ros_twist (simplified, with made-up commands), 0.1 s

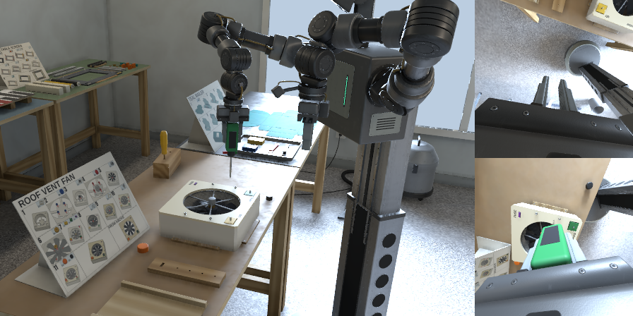R 399 -200 288, 1 0 -100, -97 26 -1, 42. L 402 317 455, 0 0 -100, -61 -79 0, 20. Base. Camera 1017 1317 878, -36 -85 -38, -93 38 3

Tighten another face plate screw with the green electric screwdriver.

right_twist: {linear: {x: -0.038, y: 0.042, z: -0.010}, angular: {x: 0.00, y: 0.02, z: 0.18}}
right_gripper: {position: 0.032}
left_twist: {linear: {x: 0.000, y: 0.000, z: 0.000}, angular: {x: 0.00, y: 0.00, z: 0.00}}
left_gripper: {position: 0.020}
cmd_vel: {linear: {x: 0.000, y: 0.000}, angular: {z: 0.00}}
